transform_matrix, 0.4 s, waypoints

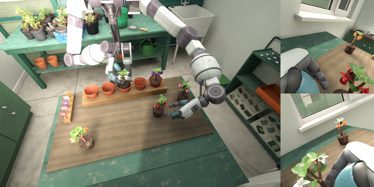R 530 121 141, 38 67 -64, 87 -49 0, 0, tips 21 45 153, 24 71 154, 9 55 79. L 733 411 102, -38 -66 -64, -87 49 1, 22, tips 21 -28 153, 22 -87 155, 9 -54 93. Base. Camera 1141 252 733, -64 -2 -76, -1 100 -1
right matrix: 0.317 0.870 0.377 0.530 0.555 -0.492 0.671 0.121 0.769 -0.003 -0.639 0.141; gripper: 0.000; thumb: 0.021 0.045 0.153; index: 0.024 0.071 0.154; middle: 0.009 0.055 0.079
left matrix: -0.312 -0.869 -0.384 0.733 -0.563 0.494 -0.662 0.411 0.766 0.010 -0.643 0.102; gripper: 0.022; thumb: 0.021 -0.028 0.153; index: 0.022 -0.087 0.155; middle: 0.009 -0.054 0.093
base: 0.000 0.000 0.000

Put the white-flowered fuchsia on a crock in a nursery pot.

right matrix: 0.500 0.626 0.598 0.526 0.407 -0.780 0.476 0.123 0.764 0.006 -0.645 0.143; thumb: 0.022 0.052 0.150; index: 0.025 0.063 0.152; middle: 0.009 0.056 0.078
left matrix: -0.312 -0.869 -0.384 0.733 -0.563 0.494 -0.663 0.411 0.766 0.010 -0.643 0.102; middle: 0.009 -0.055 0.093
